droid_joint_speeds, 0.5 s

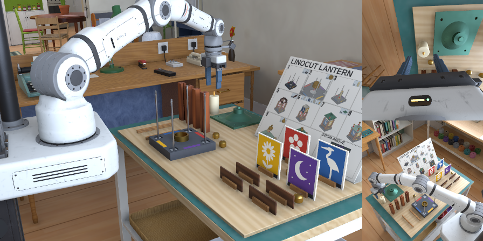R joints -33 66 45 0 69 23, 681 404 953, 0 1 -100, 18 -98 -1, 57. Torso joints 572. Base. Camera -30 -1060 1368, 34 88 -33, 93 -37 -3

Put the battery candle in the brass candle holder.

[0.00, 0.12, 0.02, 0.00, -0.15, 0.00, 0.48, 0.000, 0.000, 0.000, 0.000]
